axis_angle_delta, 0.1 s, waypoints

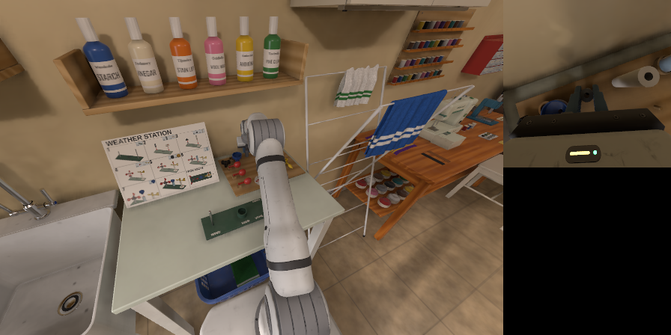R 827 -168 48, 44 -10 -89, -21 -98 0, 20. Base. Camera 3 120 660, 71 -27 -65, -36 -93 0

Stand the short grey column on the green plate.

position: -0.6 0.5 2.9; rotation: 0.38 0.46 -0.81 0.9; gripper: 0.0
base: 0.0 0.0 -0.1
